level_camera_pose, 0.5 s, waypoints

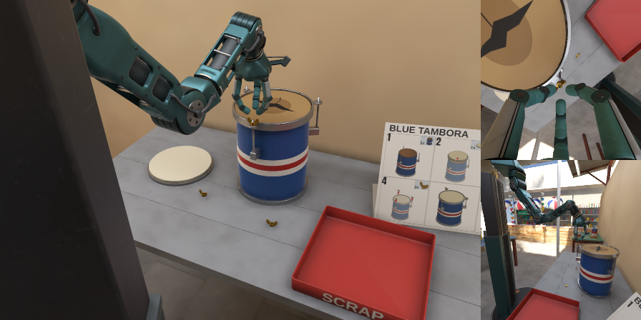R 18 471 968, 0 100 0, -25 0 -97, 20, tips 0 -19 153, 16 9 152, -16 9 153. Base. Camera 831, -2 55 83, 100 4 0
R505618492500600500475500403020t500500500i500500500m500500500 B500500500

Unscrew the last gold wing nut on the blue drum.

R501626492500600500476500403020i501501500
